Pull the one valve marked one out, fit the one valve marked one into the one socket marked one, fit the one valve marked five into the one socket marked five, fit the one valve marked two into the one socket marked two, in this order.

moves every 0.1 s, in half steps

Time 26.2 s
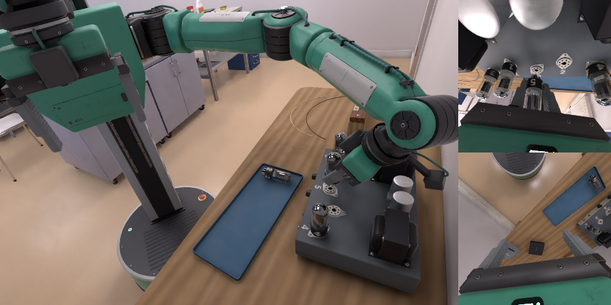C537 R444542326500600500592500540110e351499322 L536601347462582543424500435031e525540410

L497516502498498501500
L495518504e493504490
L492510503e494500492
L492504503e495502494
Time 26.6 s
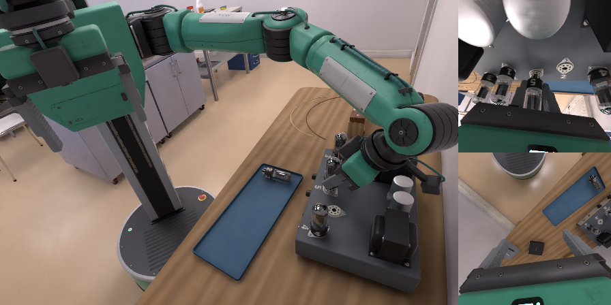C537 R444542326500600500592500540110e351499322 L536604347461582543425499434031e525541410

L494504505e496510498
L497502502e494512492
L500502500e491508487
L498504501
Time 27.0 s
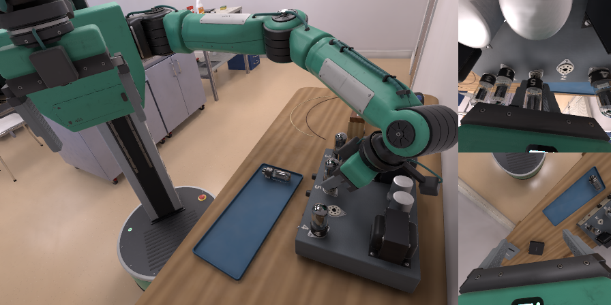C537 R444542326500600500592500540110e351499322 L536605347461582542425499434031e525542411

L497504502
L497506502
L495510504
hold
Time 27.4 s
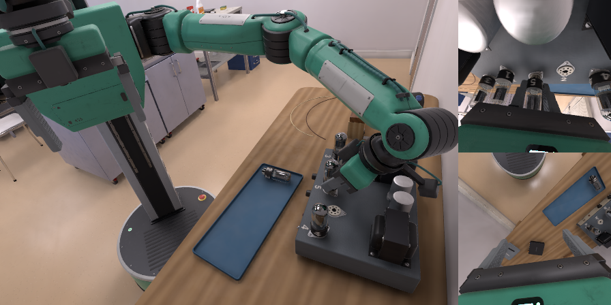C537 R444542326500600500592500540110e351499322 L536606347462582543425499434031e524542410

L495506504500498500500
hold
hold
L495514504
L494522505
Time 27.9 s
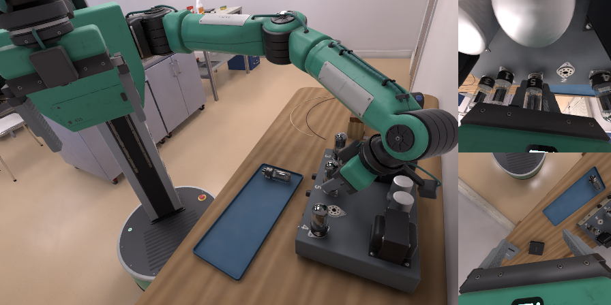C537 R444542327500600500592500540110e351499322 L536607347461582543425499434031e524543410

L494528505
L494532505
L492532506
L492530506
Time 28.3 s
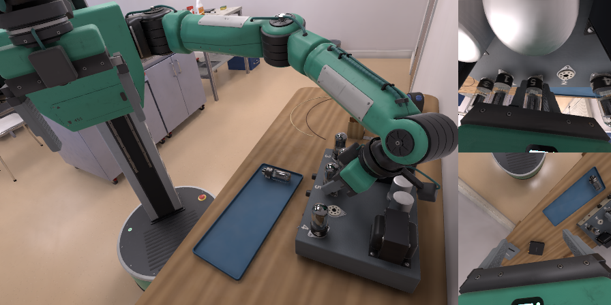C537 R444542327500600500592500540110e352499322 L536608347461582543425499434031e524544409

hold
L492526506
L494518505
L495508504
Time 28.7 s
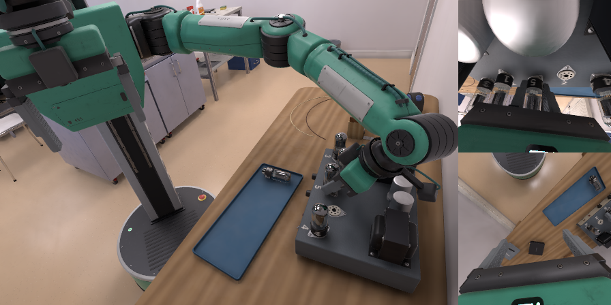C537 R444542326500600500592500540110e352499322 L536608347461581543425499434031e523544409

L497498502
L496492501
hold
L496490501
